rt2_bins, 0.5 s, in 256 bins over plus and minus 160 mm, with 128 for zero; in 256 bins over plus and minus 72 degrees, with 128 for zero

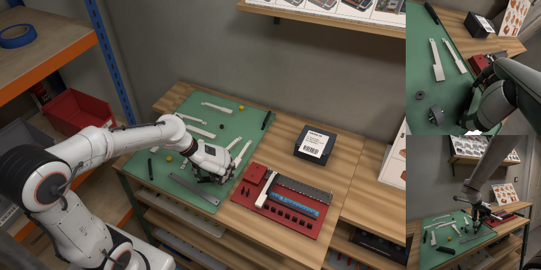R 474 -110 913, -2 5 -100, 49 -87 -5, 53, tips 21 14 177, 22 117 178, 9 61 100, -14 57 89, -30 56 80. Base. Camera -86 -450 1801, 58 38 -71, 47 -88 -9

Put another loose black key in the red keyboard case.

0 128 128 140 128 128 128 182 128 128 128 128 128 128 128 128 124 128 129 124 127 129 125 128 128 128
